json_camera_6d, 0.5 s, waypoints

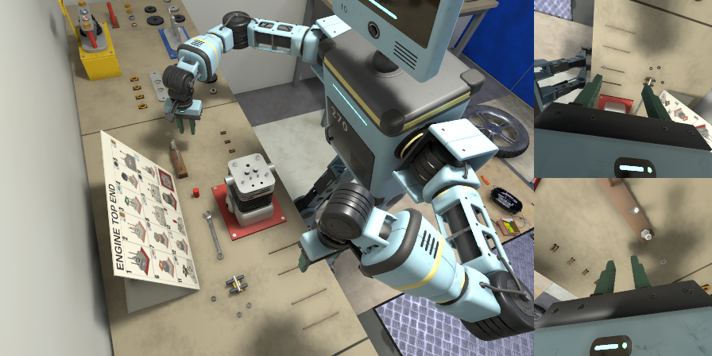R -277 -167 1105, -8 59 80, -100 -8 -3, 28. L 113 175 682, -9 59 81, -91 28 -30, 70. Base. Camera 920, 8 -59 -81
{"right": {"position": [-0.277, -0.167, 1.105], "rotation": [-0.044, 0.801, -0.597, -0.996, -0.081, -0.035], "gripper": 0.028}, "left": {"position": [0.113, 0.175, 0.682], "rotation": [0.405, 0.760, -0.508, -0.910, 0.282, -0.304], "gripper": 0.070}, "base": [0.000, 0.000, 0.000]}

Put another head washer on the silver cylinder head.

{"right": {"position": [-0.376, -0.191, 1.191], "rotation": [-0.351, 0.733, -0.583, -0.933, -0.327, 0.151], "gripper": 0.028}, "left": {"position": [0.112, 0.175, 0.682], "rotation": [0.405, 0.760, -0.508, -0.910, 0.282, -0.303], "gripper": 0.070}, "base": [0.000, 0.000, 0.000]}
